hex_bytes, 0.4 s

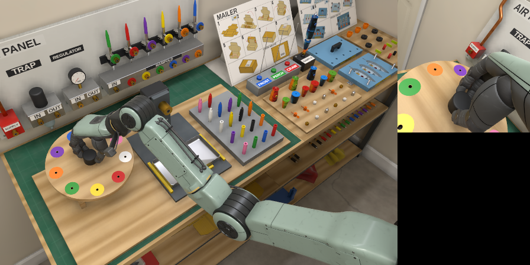R -293 773 602, -20 98 -1, -90 -18 41, 29, tips 19 31 148, 31 80 150, 7 79 150, -13 51 68. Base. Camera 1732, 2 74 67, 100 -3 0

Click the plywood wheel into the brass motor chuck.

75762763B51C678787DFD8008008008008008008008008007FF80F7F0800800800
